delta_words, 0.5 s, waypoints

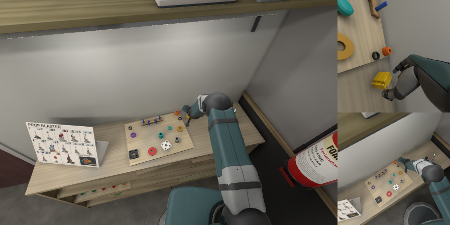R 160 870 688, 40 87 30, -61 0 79, 38, tips 15 10 124, 15 83 126, 6 43 74. Base. Head 11 51. Camera 927, 0 78 63, 100 0 0

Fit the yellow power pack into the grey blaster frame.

R down 19 tipaway 0 close 1t500500500i500500500m500500499 B500500500
